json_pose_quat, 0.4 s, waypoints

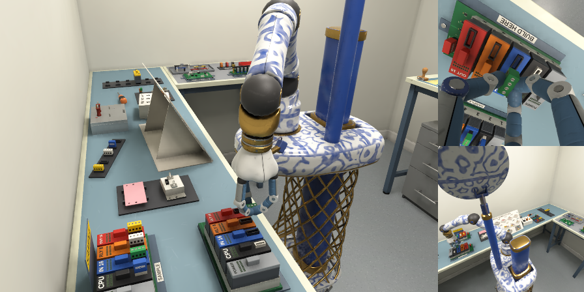R 363 469 139, 1 -3 -100, 1 100 -3, 7, tips 0 -15 145, 5 8 142, -5 8 142. Base. Camera 605 1001 578, -27 -85 -45, -95 30 0
{"arm": {"position": [0.363, 0.469, 0.139], "rotation": [0.007, 0.006, 1.000, -0.017], "gripper": 0.007, "thumb": [0.000, -0.015, 0.145], "index": [0.005, 0.008, 0.142], "middle": [-0.005, 0.008, 0.142]}, "base": [0.000, 0.000, 0.000]}

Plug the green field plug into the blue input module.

{"arm": {"position": [0.362, 0.478, 0.109], "rotation": [0.002, 0.005, 1.000, -0.022], "gripper": 0.032, "thumb": [0.000, 0.016, 0.122], "index": [-0.024, -0.014, 0.112], "middle": [0.024, -0.014, 0.112]}}
